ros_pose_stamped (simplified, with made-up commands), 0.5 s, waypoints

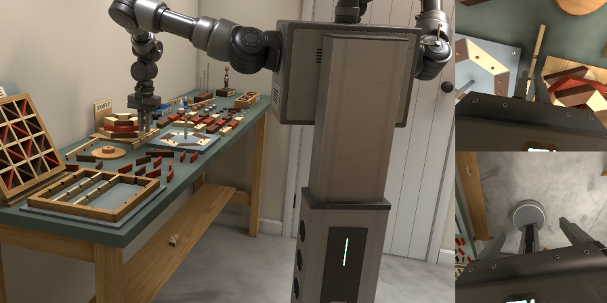R 367 -120 303, 0 0 -100, 0 -100 0, 110. L 403 580 55, 0 0 -100, 36 93 0, 15. Base. Camera -1253 425 505, 95 -9 -30, -8 -100 5
right_pose: {position: {x: 0.3674, y: -0.1196, z: 0.3028}, orientation: {x: 1.000, y: 0.000, z: 0.000, w: 0.000}}
right_gripper: {position: 0.1100}
left_pose: {position: {x: 0.4029, y: 0.5796, z: 0.0553}, orientation: {x: -0.183, y: -0.983, z: -0.002, w: 0.000}}
left_gripper: {position: 0.0150}
base: {forward: 0.0000, left: 0.0000, turn_left: 0.000}

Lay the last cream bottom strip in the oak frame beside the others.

right_pose: {position: {x: 0.3675, y: -0.1198, z: 0.3027}, orientation: {x: 1.000, y: 0.000, z: 0.000, w: 0.000}}
left_pose: {position: {x: 0.4025, y: 0.5808, z: 0.0179}, orientation: {x: -0.183, y: -0.983, z: -0.002, w: 0.000}}
base: {forward: -0.0002, left: 0.0000, turn_left: 0.000}
